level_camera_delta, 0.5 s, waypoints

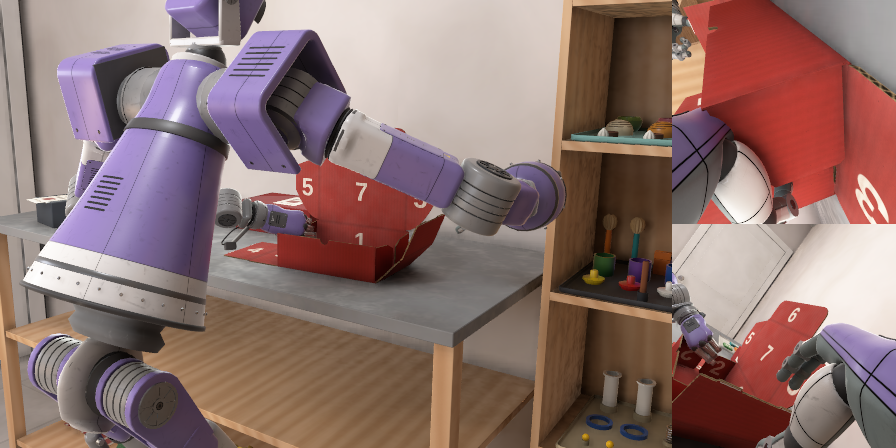R 241 279 1390, -42 74 52, -46 -67 59, 59, tips 15 10 125, 24 83 126, 7 83 125, -10 40 66. L -69 380 1615, 43 37 82, -89 0 46, 0, tips 18 -38 107, 19 -51 109, 7 -45 62, -11 -43 56. Base. Camera 433, 0 21 98, 100 -1 0

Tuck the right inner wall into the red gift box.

R480550520500501500499t500500500i500500500m500500500r500500500 L499508501503499499500t504477483i506523479m500501500r500500500 B500500500
